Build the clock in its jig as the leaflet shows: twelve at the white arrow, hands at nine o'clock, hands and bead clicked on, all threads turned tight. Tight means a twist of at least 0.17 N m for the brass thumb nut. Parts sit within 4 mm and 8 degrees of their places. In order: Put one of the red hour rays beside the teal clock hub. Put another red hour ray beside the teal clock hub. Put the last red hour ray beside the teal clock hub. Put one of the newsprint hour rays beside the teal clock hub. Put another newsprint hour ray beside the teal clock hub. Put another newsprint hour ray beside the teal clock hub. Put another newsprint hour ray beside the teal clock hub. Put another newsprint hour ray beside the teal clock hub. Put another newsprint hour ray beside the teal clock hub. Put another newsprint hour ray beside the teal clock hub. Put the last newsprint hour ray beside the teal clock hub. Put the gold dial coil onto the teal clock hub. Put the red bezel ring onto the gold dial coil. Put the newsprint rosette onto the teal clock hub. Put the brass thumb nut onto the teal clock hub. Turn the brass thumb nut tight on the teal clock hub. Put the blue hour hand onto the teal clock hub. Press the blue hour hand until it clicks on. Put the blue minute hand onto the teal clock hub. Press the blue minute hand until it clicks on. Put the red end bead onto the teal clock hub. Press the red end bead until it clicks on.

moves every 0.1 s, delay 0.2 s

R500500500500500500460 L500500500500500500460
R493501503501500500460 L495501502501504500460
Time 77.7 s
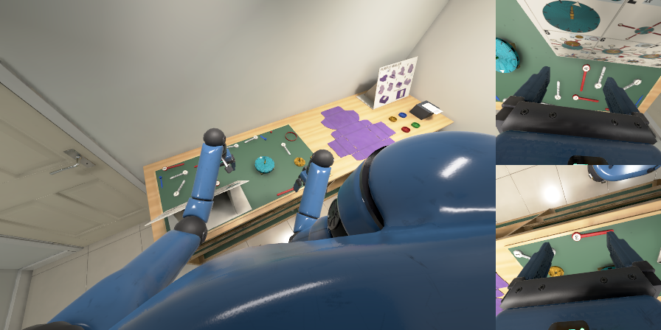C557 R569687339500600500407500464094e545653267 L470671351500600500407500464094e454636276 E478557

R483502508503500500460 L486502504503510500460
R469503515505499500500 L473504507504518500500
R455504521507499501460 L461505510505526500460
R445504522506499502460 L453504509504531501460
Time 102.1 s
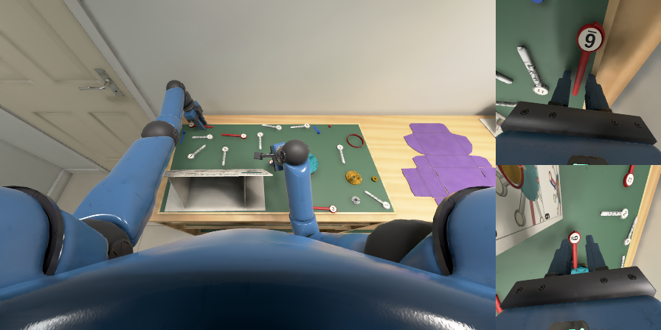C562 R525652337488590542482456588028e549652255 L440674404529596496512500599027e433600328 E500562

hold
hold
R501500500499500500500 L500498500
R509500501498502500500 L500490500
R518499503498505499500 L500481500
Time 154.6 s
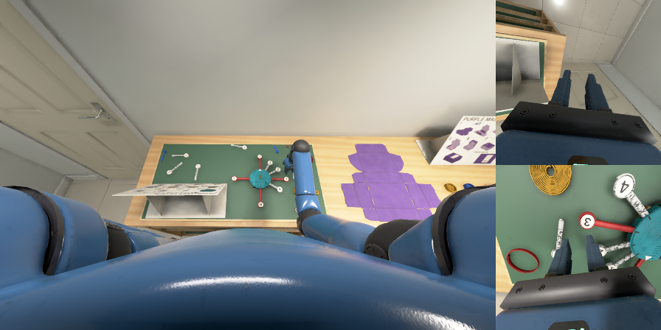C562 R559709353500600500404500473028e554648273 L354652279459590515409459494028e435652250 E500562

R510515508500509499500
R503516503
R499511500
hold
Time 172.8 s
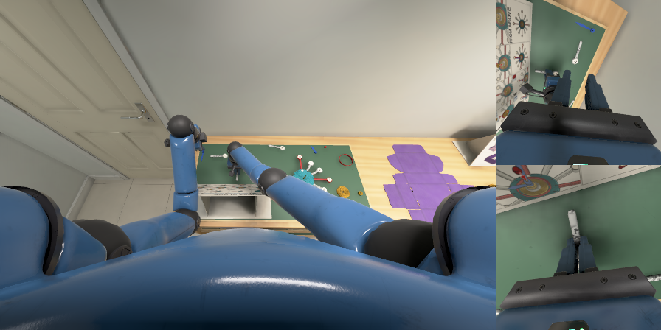C562 R484724358499600495400500506010e521628299 L447657360501594535488466593028e445648274 E500562

R527481503498487500500
R544491506498479500500
R557499509497472501500
R563498509497470501500
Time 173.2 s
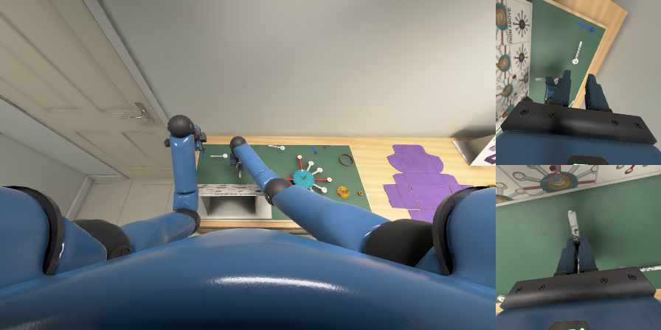C562 R490715359500600494400499496010e526633294 L447657360501594535488466593028e445648275 E500562

R564493508499470501500
R564493504500470501500
R564495500501470501500
R561494498503470500500
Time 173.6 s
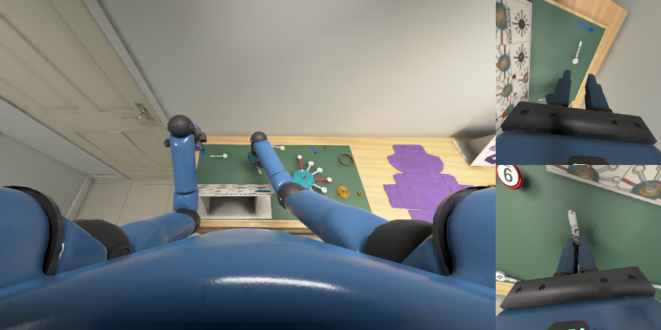C562 R516713362501600491411497454010e538638291 L446657360501594535488466593028e445648274 E500562

R554493498504472499500
R542503495503480498500
R530516493501489498500
R519520493501495499500
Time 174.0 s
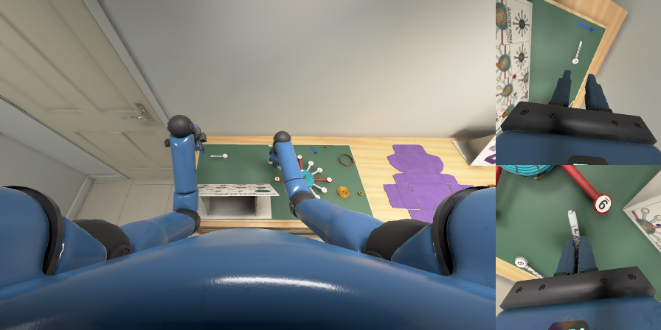C562 R542711361503600496439498421010e548643285 L446657360501594535488466593028e445648274 E500562

R511516495
R505509497
R501503499500500500500
hold
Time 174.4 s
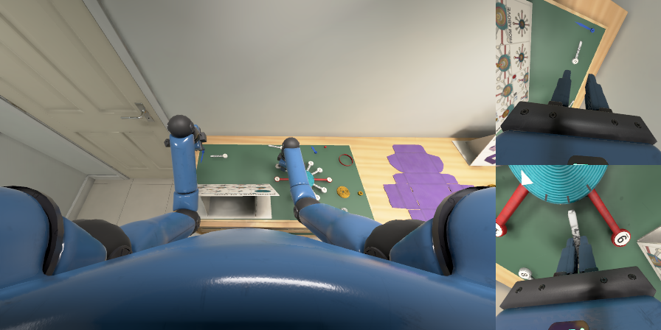C562 R552718358504600498448500415010e551645281 L447657360501594535488466593028e445648274 E500562

hold
hold
hold
R505499497
R510499494
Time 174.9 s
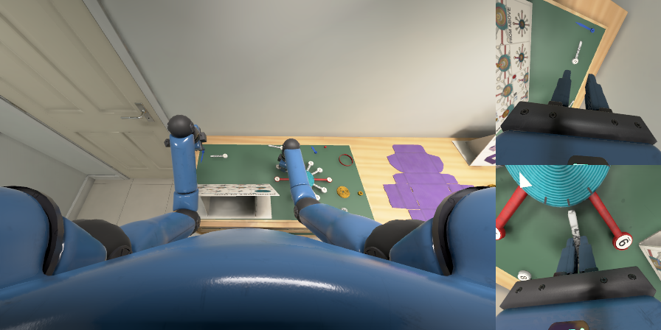C562 R552719358504600498448500415010e551645281 L447657360501594535488466593028e445648274 E500562

R513500491
R514500491
R512499492
R509499494
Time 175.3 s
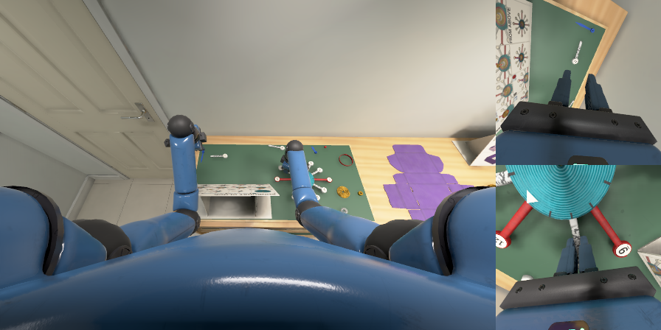C562 R557719355504600498448500415010e552646278 L447657360501594535488466593028e445648274 E500562

R506500497
R502500499
hold
hold
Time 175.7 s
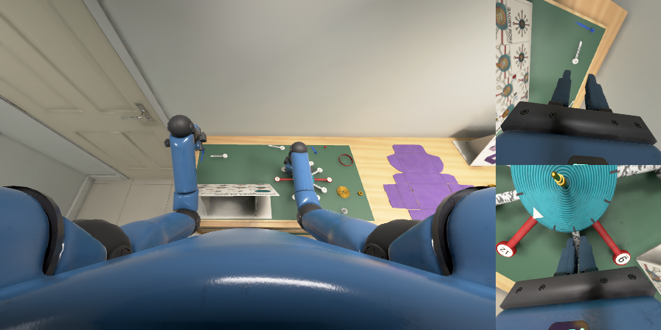C562 R560718353504600498448500415010e554647276 L447657360501594535488466593028e445648274 E500562

R500499500500500500518
hold
hold
hold
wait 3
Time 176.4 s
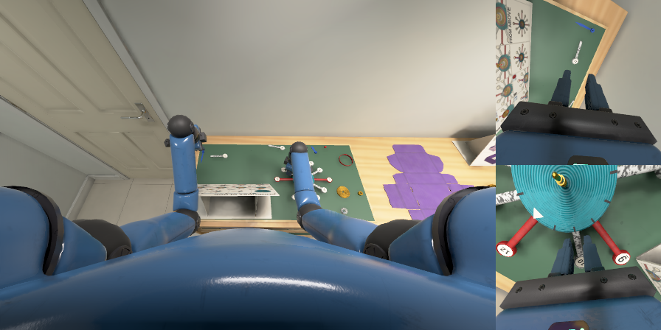C562 R560718353504600498448500415027e554647276 L447657360501594535488466593028e445648274 E500562

R500491500 L492501497500498500500
R500480500 L481502494499495500500
R498473504500508500500 L466502490498491500500
R497472511500518500500 L452502485498487499500
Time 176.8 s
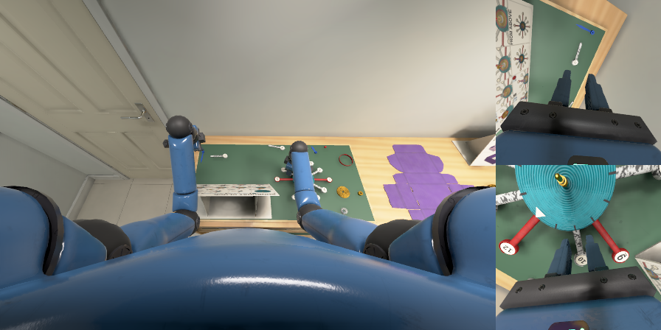C562 R560716353504600498448500415028e553647276 L444658359500594534486466593028e444648274 E500562

R495476519500529501500 L444501483499485499500
R493482524500539501500 L441499483500484500500
R493485527500543501500 L440499482500484501500
R493486528500544501500 L441499480500484501500
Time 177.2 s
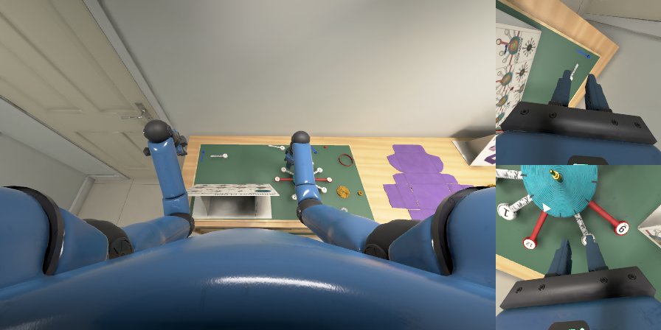C562 R559705360502600497423500437028e554645280 L423658354495595532467468589028e440649271 E500562

R493484528500544500500 L442497478501483502500
R493480528500544500500 L442494477502483502500
R493478527500544500500 L442488479503484502500
R492477527500544500500 L443483481503485503500
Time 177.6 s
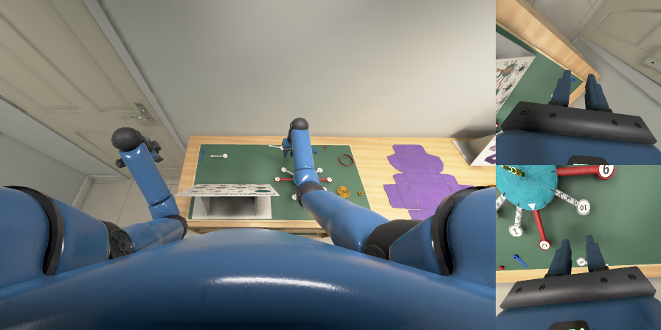C562 R555697373499600496400499507028e553637296 L394657343485594531444466576028e433649268 E500562

R492477527500544500500 L449483482502486503500
R493478527500544501500 L457487482501488502500
R493479526500544501500 L472499483499491500500
R493479525499544501500 L488511485497494498500
